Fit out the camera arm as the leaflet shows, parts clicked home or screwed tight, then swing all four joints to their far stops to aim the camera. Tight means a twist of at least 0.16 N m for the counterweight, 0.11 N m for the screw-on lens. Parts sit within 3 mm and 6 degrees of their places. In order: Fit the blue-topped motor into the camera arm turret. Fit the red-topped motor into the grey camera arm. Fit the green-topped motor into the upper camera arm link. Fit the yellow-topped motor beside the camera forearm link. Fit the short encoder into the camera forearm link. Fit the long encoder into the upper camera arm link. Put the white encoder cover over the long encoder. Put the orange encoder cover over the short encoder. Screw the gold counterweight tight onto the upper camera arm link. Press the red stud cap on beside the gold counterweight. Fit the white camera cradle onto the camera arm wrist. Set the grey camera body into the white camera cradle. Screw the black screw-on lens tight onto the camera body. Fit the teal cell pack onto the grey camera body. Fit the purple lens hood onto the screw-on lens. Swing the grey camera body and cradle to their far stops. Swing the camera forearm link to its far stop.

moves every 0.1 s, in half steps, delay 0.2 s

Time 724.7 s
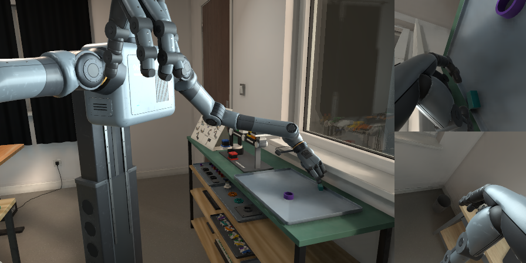C512 R482493337500600500577500436096t517487622i529606623m506607625r482607621e394498366 L628610528550587505488500599026t517483608i527425609m506456575r487460567e520543563

L498500501
L503502500
L512512498500498500500
L520522497500496500500
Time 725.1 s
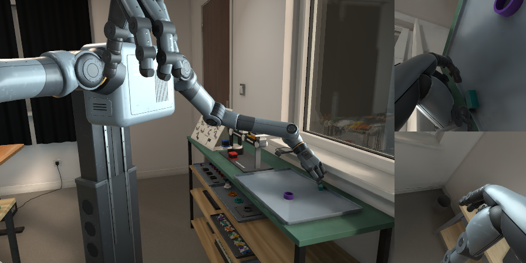C512 R482493337500600500577500436096t517487622i529606623m506607625r482607621e394498366 L628610528550586506488500599026t517483608i527425609m506456575r487460567e520543562

L522528498
L520528499500498500500
L517526499
L513520500
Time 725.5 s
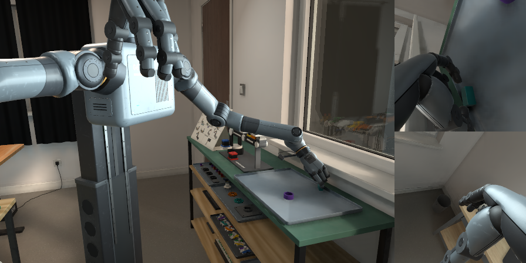C512 R482493337500600500577500436096t517487622i529606623m506607625r482607621e394498366 L632615528550587506486500599026t517483608i527425609m506456575r487460567e524542557

L508512501
hold
hold
hold
